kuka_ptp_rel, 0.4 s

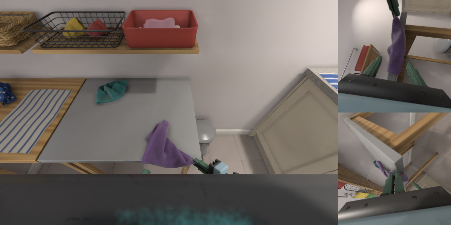R joints -18 21 -15 129 -139 32 75, 302 -115 17, 67 61 -43, -54 0 -84, 4. L joints 1 37 -56 97 -144 -46 59, 271 97 -20, 77 -61 17, 21 -1 -98, 68. Torso joints 485. Base. Head 0 52. Camera 130 0 581, 62 0 -79, 0 -100 0

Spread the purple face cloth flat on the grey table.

R: PTP_REL {A1 0.07, A2 -0.07, A3 0.07, A4 0.24, A5 -0.12, A6 0.17, A7 0.07}
R: GRIP(0.0)
L: PTP_REL {A1 5.62, A2 -1.56, A3 -4.00, A4 -4.95, A5 -0.36, A6 -5.58, A7 -1.45}
SET_torso({t1 -1.0})
